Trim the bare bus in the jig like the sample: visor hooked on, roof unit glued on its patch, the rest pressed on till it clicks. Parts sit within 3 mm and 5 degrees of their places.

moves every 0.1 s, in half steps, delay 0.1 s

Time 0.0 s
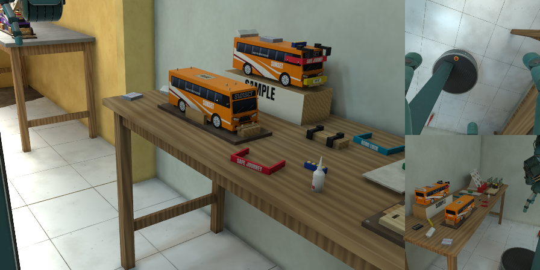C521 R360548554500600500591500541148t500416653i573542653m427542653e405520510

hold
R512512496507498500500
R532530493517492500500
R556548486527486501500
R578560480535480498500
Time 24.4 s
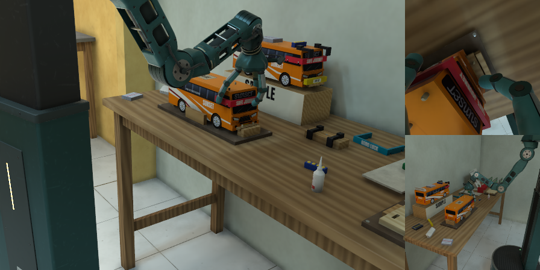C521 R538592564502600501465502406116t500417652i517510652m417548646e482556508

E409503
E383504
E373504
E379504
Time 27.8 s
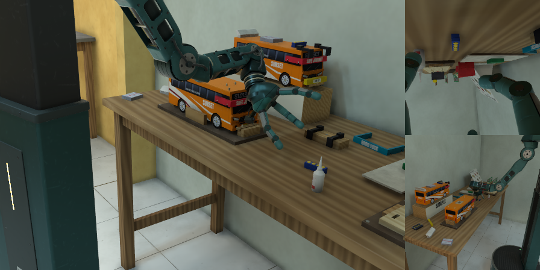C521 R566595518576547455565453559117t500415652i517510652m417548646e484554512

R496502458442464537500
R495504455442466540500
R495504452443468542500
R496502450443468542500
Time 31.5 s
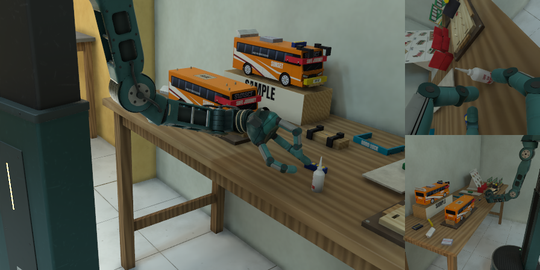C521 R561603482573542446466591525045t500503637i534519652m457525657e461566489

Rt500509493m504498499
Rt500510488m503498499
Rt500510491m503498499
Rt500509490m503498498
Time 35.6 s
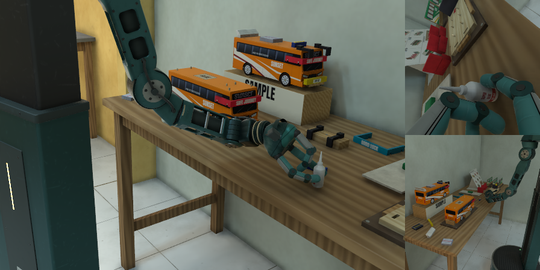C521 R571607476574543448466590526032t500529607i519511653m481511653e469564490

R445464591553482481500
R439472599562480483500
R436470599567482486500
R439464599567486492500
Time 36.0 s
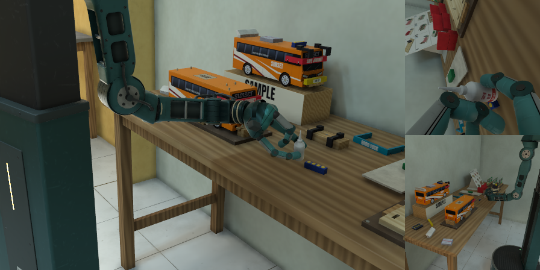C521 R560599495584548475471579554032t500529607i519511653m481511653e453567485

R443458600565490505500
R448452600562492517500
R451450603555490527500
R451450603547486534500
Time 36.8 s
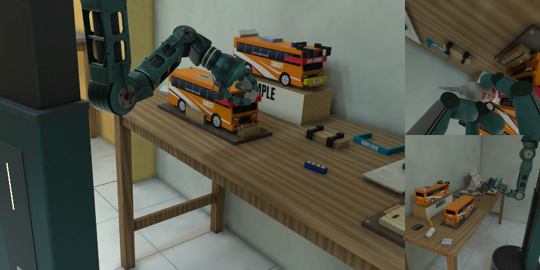C521 R535579539565567536448505585032t500529607i519511653m481511653e451567486

R453464607541480539500
R460476614541482539500
R465484618540484541500
R467490619536486543500
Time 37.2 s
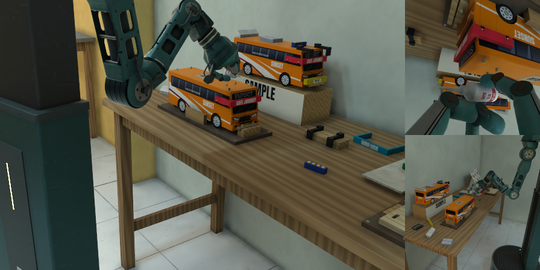C521 R523571563539566564441464572032t500529607i519511653m481511653e459566496

R465490618533490546500
R462490618533492550500
R459488616532494555500
R458488613529496560500
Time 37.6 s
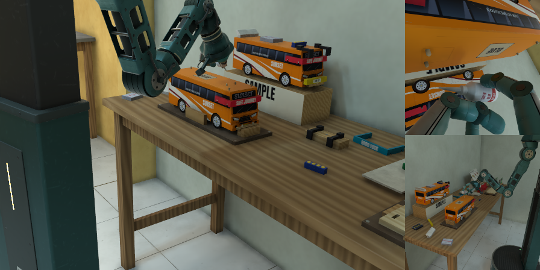C521 R514569589512555582453430554032t500529607i519511653m481511653e467562507

R459498601523500561500
R467510584519502556500
R480526552510502537500
R493536520504502518500
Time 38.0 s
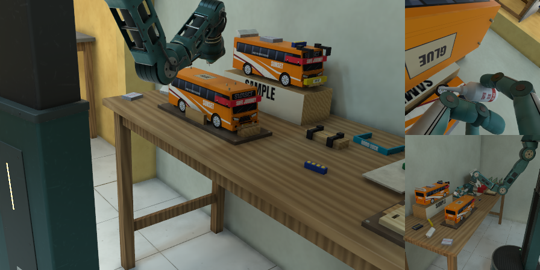C521 R504568612491540591488409538032t500529607i519511653m481511653e473557517

R500528503
hold
hold
hold
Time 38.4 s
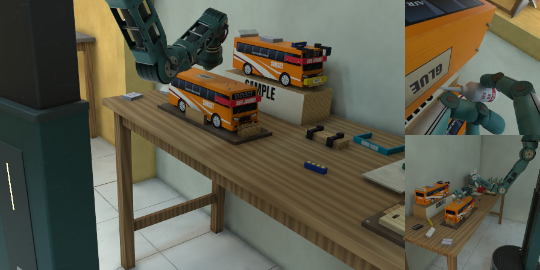C521 R503573614488537592495407536032t500529607i519511653m481511653e473557516

hold
hold
R500502500
R499506502
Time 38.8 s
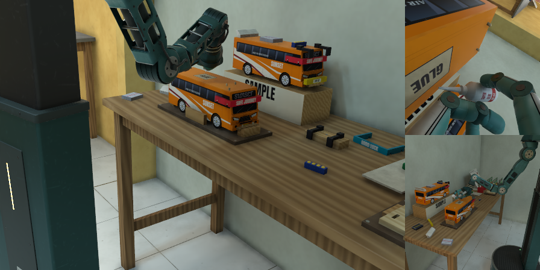C521 R503573614489537592495407537032t500529607i519511653m481511653e473557517

R500510503503500500500
R500512503
R500512503
R499508502
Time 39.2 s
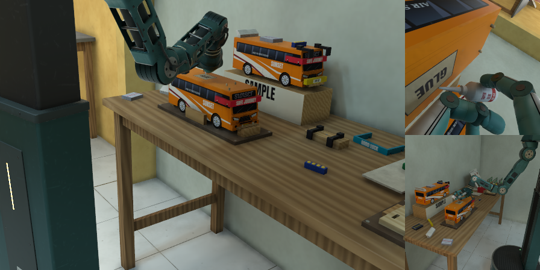C521 R503575615489536593495407536032t500529607i519511653m481511653e473557516

R500506500
R500506500
R500506500
R500504500
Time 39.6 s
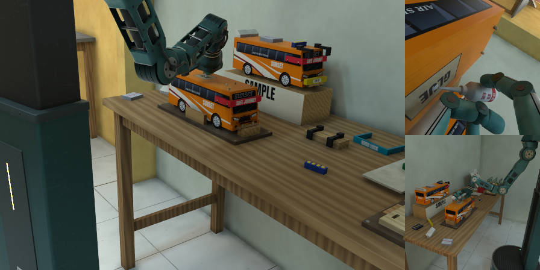C521 R503576615489536593495407536032t500529607i519511653m481511653e472557516

hold
hold
hold
hold
R505474496500500497500
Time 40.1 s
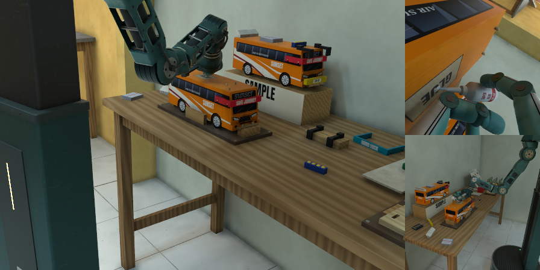C521 R503577615489536593495407536032t500529607i519511653m481511653e472557516

R515452486497500490500
R539456459489498477500
R563474432481498464500
R575490413475500460500
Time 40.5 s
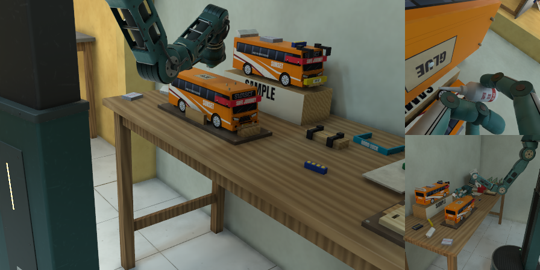C521 R507570611491540591487409539032t500529607i519511653m481511653e474556516

R574504403472502460500
R571510398468504462500
R566512397466506466500
R560516395462508468500
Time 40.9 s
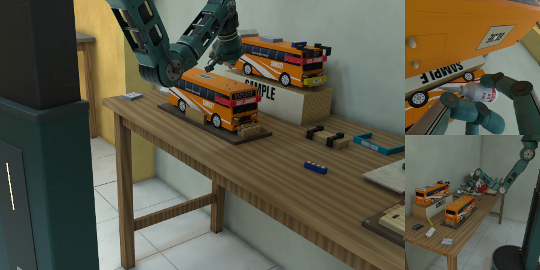C521 R524570590507558581463426556032t500529607i519511653m481511653e475558512

R555520392459510468500
R550524388456512466500
R548532389451512465500
R544540394447514464500
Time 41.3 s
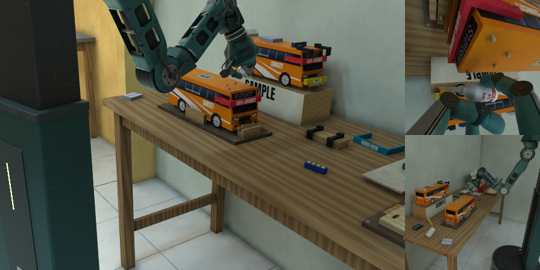C521 R537574567528575560453456576032t500529607i519511653m481511653e473560507

R542548397444514462500
R541552399444512462500
R541556399442510464500
R541552394441506465500
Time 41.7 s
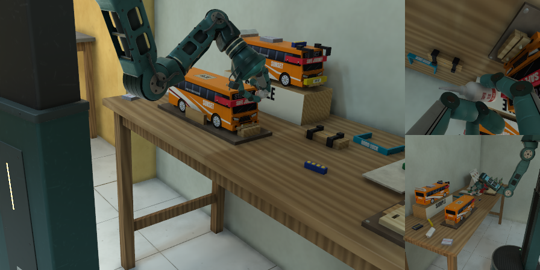C521 R547584543553581525455502589032t500529607i519511653m481511653e466563501

R542546393441502470500
R544538391440498474500
R545528389441496480500
R544520387442498485500
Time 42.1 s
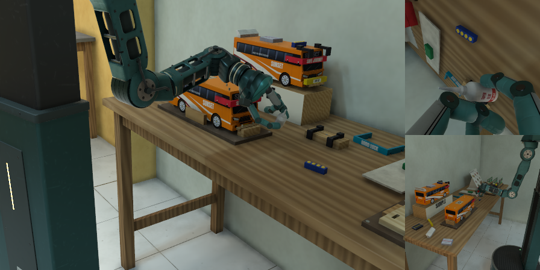C521 R557593519571570490462549579032t500529607i519511653m481511653e461566494

R544514384443500491500
R541516384442500498500
R535520385445502505500
R526534398453502508500
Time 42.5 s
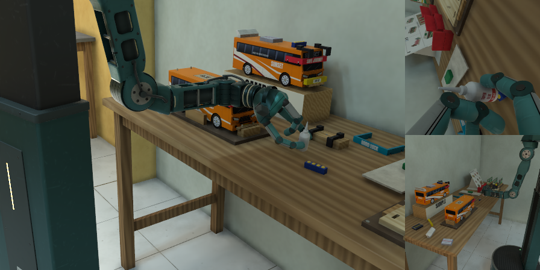C521 R567596493575556464466579551032t500529607i519511653m481511653e461566490

R518546420463502510500
R509550453478502506500
R502546480490500503500
R499528494
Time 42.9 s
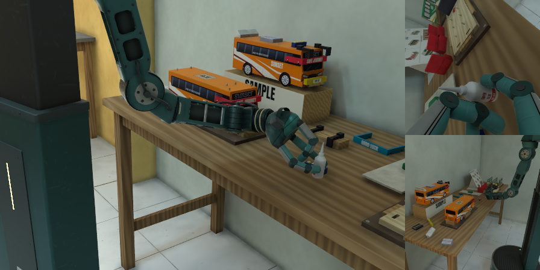C521 R571604475571548448462588529032t500529607i519511653m481511653e467565489

R498510499
hold
hold
hold
